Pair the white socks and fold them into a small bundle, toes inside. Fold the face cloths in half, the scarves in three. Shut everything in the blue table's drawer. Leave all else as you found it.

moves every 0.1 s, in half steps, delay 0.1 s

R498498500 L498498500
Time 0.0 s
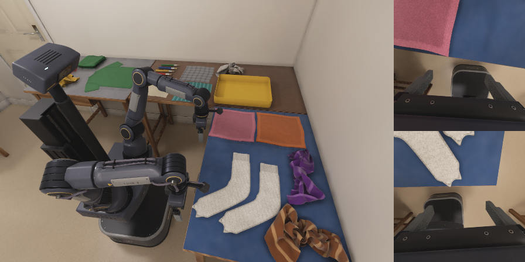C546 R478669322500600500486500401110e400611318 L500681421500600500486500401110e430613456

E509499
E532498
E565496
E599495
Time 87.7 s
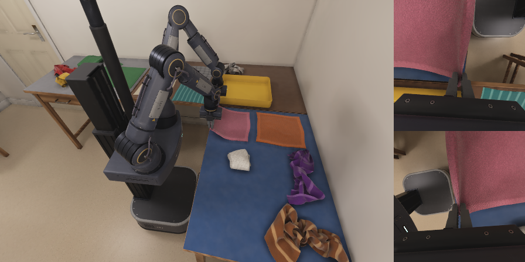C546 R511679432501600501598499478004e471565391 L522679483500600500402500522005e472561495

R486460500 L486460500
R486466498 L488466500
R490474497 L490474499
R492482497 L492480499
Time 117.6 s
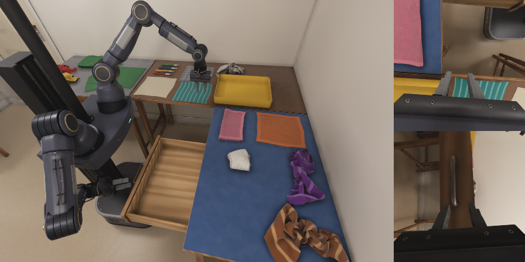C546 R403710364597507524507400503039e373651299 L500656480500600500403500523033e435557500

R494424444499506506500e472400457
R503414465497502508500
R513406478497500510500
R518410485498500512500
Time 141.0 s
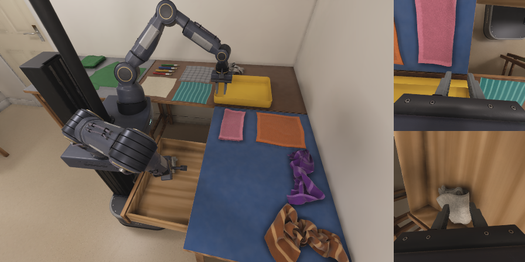C546 R456704384497585552505553415042e456581324 L528656476500600500403500523033e464557496

R522430495
R521436503
R519450505
R513470504
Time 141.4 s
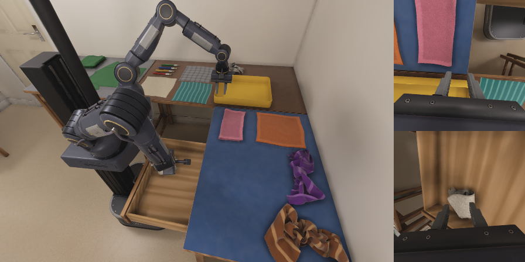C546 R461691384497585552505552415042e453565337 L528656476500600500403500523033e464557496

hold
hold
R498500500
hold
hold
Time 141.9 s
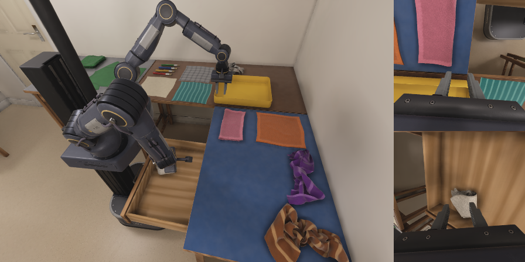C546 R462690384497585552505553415042e453564338 L528656476500600500403500523033e464557496

R503496504496496499500 L498500500500500498500
R507492509494492497500 L500504498499500496500
R514486514489488493500 L502508500499500494500
R519484518487484494500 L502510500499500492500
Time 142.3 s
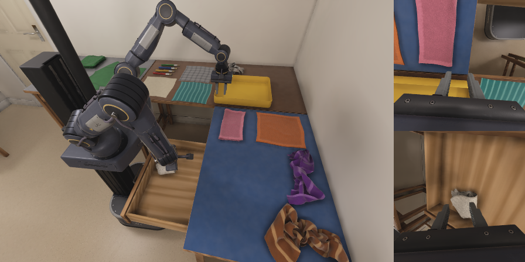C546 R463689385496587548510548413042e453561344 L529657476502600500403502523033e463557496

R523480523483478492500 L502512498497500492500
R528476530479474491497 L502512498497500490500
R533476532479474491500 L502514498496500488500
R535478532479474491500 L502514498498500488500
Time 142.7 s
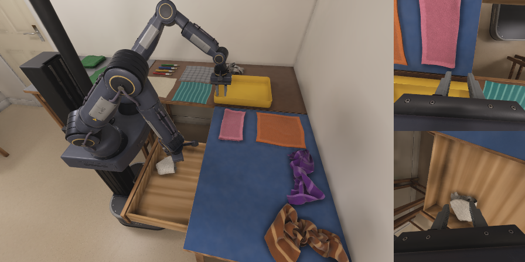C546 R470684391494594535528535411038e452554364 L529661476509600498403509523033e463557497

R536480529479474491500 L503516495498500488500
R537480531478474489500 L503516495498500488500
R537482531478474489500 L503516495498500488500
R537486531479474491500 L503514495496500488500
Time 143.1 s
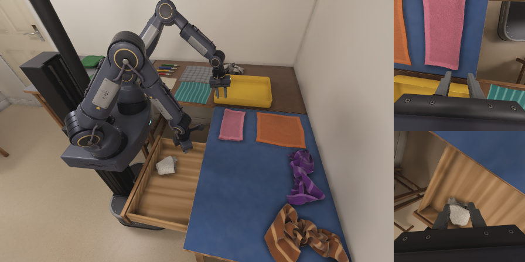C546 R478680398496598519547519413039e447551384 L530664475517598496404517522033e463557497

R541488531479474491497 L501516496496500488500
R541490531476474489500 L502516498498500488500
R541492531476474489500e476522588 L501516496498500488500
R541494533478474489500e479526580 L501514494496500488500
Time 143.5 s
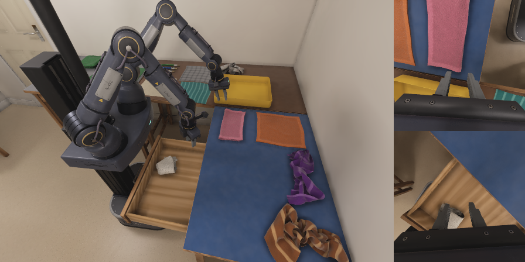C546 R486678404501600502563501422039e443554402 L531668474525597494406526522033e463557497

R545496534482474486500e483526565 L499514496496500488500
R547498534485474482500e487524552 L499516496498500488500
R547498534489474479500e488522544 L501516496498500488500
R547500536489472479500 L501516494498500488500
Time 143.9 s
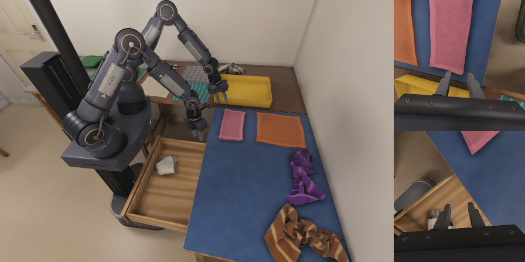C546 R497678412513599492576484436036e439559414 L532672474533594492408534521033e464557496

R549500536489474479500 L501516496498500488500
R552500537489474479500 L499516496498500488500
R552500537489474479500 L499514496496500488500
R550502539489472479500 L499514496496500488500
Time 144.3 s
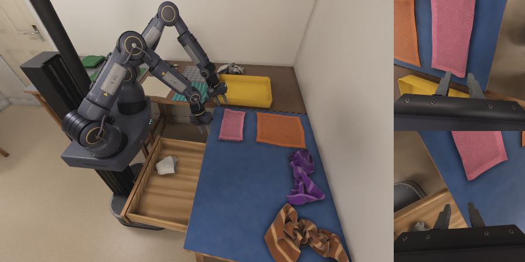C546 R507678420529595488583469454036e437565422 L532675473541591491412542520033e465558493

R554504541489472477500 L501516496498500488500
R554506539489474479500 L501516494498500488500
R547506534489478481500 L499514494499500490500
R536504529492482485500 L500510498499500492500
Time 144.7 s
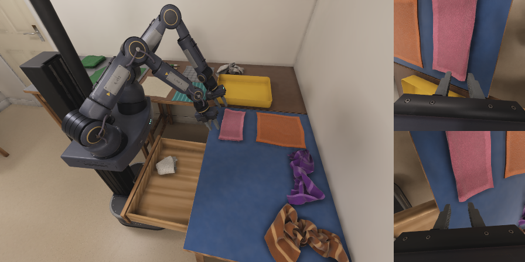C546 R519680428544589487584454473036e436573429 L533679473548587489415549520033e468558486

R527504522494484487500 L498508498499500494500
R520502513497488490500 L498504498499500494500
R511502507
R502500502
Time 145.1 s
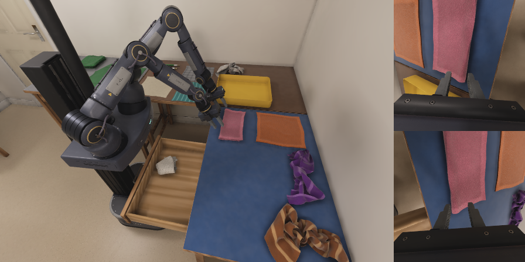C546 R523680432551585488583447481036e436577432 L533680472551585488417552520033e470559482

L500498498
hold
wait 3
R497496496
hold
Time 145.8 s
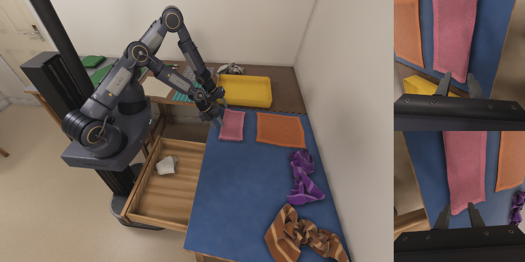C546 R523681432551585488583447481036e436577432 L533680472551585488417552520033e470559482

hold
hold
R500506498 L498506498
R500514498 L500514498
R502526498 L504524497500498500500
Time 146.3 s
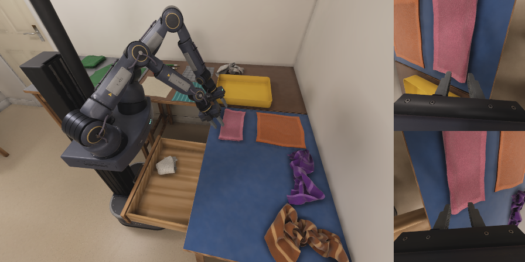C546 R524681432551585488583447481036e437578432 L533681472551585488417552520033e471560481

R504530497 L504530497
R504530497 L501530496
R502524498 L503524495
R499522496 L504520497
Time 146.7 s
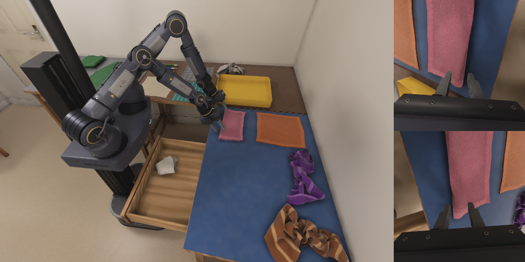C546 R525687432551585488583447481036e439583433 L534688472551585489417552519033e475565478

R502518498 L500518500
R502514498 L500512498
R500508498500500500500 L500506498498500500500
L500502498
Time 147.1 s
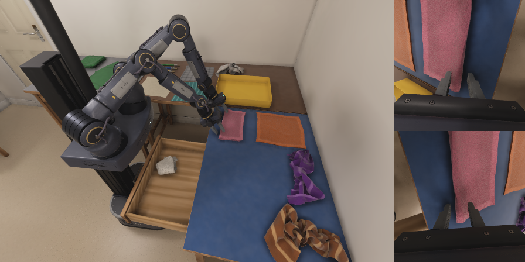C546 R525691431551585488583447481036e440585433 L535691472551585489417552519033e477568478

L498500500500500500500
hold
hold
hold
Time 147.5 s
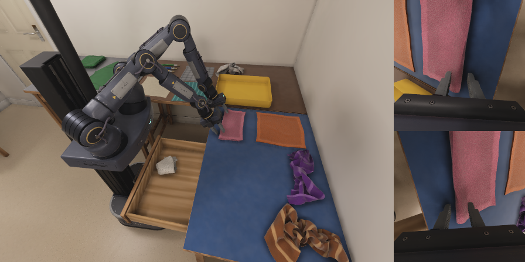C546 R525692431551585488583448481035e440585433 L535692472551585488417552519033e477568478

hold
R502500500500500500497 L504498497
R508500499500500500491 L508500497502500500493
R512500496 L511500494
R511500494500500500484 L511500494500502500487
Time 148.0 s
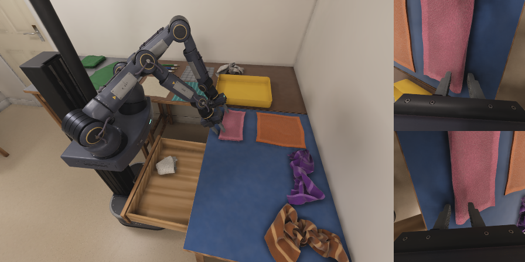C546 R526691431551585488583448481036e442586432 L536692472551585489417552519033e477569478

R511502494 L512502496
R510502497500500500489 L508502497500500500481
R506502497 L505502495
R504502497502500498493 L503500495500500498493
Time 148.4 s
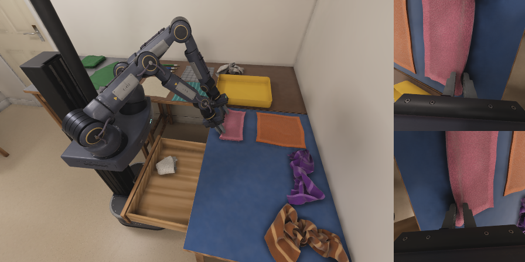C546 R529692431550586488583448481014e443587431 L539692471550586488417552519014e478570479

R502502498500500498493 L502500498500500498493
R501502496500502500500 L502502500
R500502498
L500502498
